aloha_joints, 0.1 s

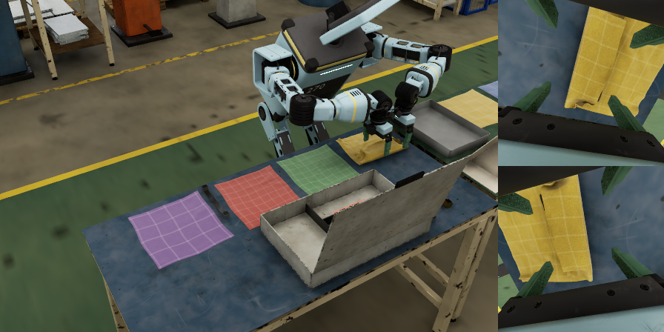R joints 124 20 -93 98 93 -83 -12, 490 -26 65, -1 9 -100, 100 0 -1, 110. L joints 126 28 -96 103 95 -81 -16, 490 77 64, 0 -8 -100, -100 1 0, 108. Torso joints 341. Base. Camera 1695 -1349 1272, -68 41 -61, 52 85 -1
[2.206, 0.485, -1.679, 1.801, 1.651, -1.414, -0.279, 0.98, 2.161, 0.354, -1.621, 1.715, 1.627, -1.441, -0.208, 1.00, 0.341, 0.000, 0.000, 0.000]

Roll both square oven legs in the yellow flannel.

[2.202, 0.478, -1.680, 1.795, 1.647, -1.410, -0.277, 0.98, 2.159, 0.347, -1.622, 1.708, 1.623, -1.439, -0.207, 1.00, 0.342, 0.000, 0.000, 0.000]
